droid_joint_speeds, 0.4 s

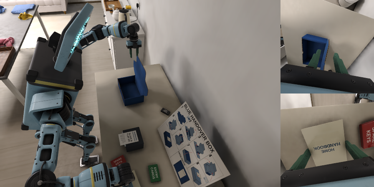R joints 118 100 -105 104 86 -75 -5, 337 -595 42, 1 0 -100, -16 99 0, 104. L joints 123 41 -77 80 99 -101 -45, 577 246 247, -2 -18 -98, 100 5 -3, 40. Torso joints 387. Base. Camera 335 -793 997, 19 63 -75, 97 -25 3

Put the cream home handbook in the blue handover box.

[0.02, -0.14, 0.28, 0.48, 0.02, -0.33, 0.20, 0.10, 0.00, 0.00, 0.00, 0.00, 0.00, 0.00, 0.00, 0.64, 0.000, 0.000, 0.000, 0.000]
